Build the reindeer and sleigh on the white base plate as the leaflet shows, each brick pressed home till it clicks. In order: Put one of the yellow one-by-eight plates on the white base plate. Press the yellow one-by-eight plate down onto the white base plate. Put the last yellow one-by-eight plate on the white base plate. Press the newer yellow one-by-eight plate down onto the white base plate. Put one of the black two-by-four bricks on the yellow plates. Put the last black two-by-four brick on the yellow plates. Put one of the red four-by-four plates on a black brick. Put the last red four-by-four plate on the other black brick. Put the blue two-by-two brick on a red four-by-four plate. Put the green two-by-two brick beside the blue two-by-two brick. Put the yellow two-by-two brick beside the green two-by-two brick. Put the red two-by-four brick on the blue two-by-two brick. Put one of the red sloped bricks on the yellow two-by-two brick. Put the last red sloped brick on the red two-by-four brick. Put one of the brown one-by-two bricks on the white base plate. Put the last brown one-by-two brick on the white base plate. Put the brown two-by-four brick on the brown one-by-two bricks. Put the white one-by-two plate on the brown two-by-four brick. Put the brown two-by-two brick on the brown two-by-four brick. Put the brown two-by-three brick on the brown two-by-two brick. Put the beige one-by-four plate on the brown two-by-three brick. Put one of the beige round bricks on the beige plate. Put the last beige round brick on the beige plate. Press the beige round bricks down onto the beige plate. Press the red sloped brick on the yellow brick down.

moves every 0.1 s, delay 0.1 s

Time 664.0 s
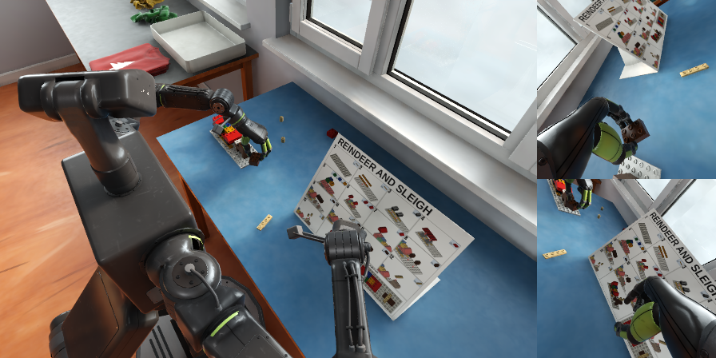C549 R538683347500600500535500594022t515521624i515572625m506543574r490540566l479539560e522635248 L485700449500600499403500523026t514476624i523435626m506434625r490458556l478458551e388650470

L492494512500483500500
L493494512500482500500
L493495511499482500500
L493495512499483500500
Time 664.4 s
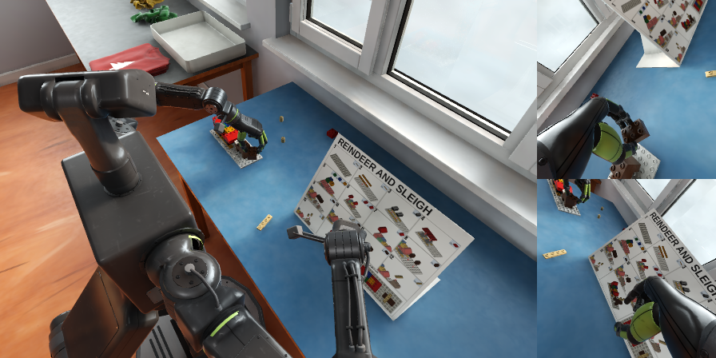C549 R538683347500600500535500594022t515521624i515572625m506543574r490540566l479539560e522635248 L482698455500600499400500496026t514476624i523435626m506434625r490458556l478458551e383648469

L492494512500483500500
L492494512500483500500
L492495512500483500500
L492495513500483500500
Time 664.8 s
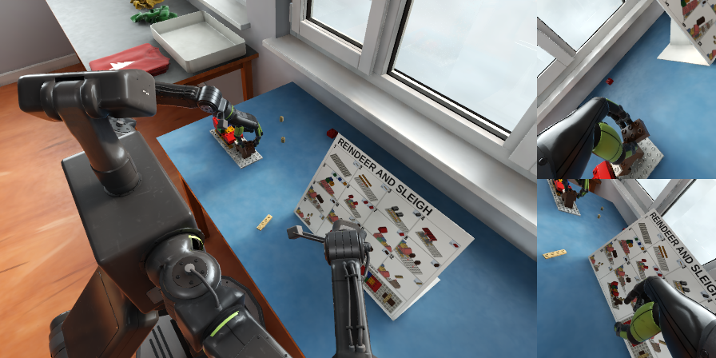C549 R538683347500600500535500594022t515521624i515572625m506543574r490540566l479539560e522635248 L479696460501600498405500470026t514476624i523435626m506434625r490458556l478458551e380646469

L491494514500483500500
L491495515500483500500
L491498515500485500500
L494503510500492500500
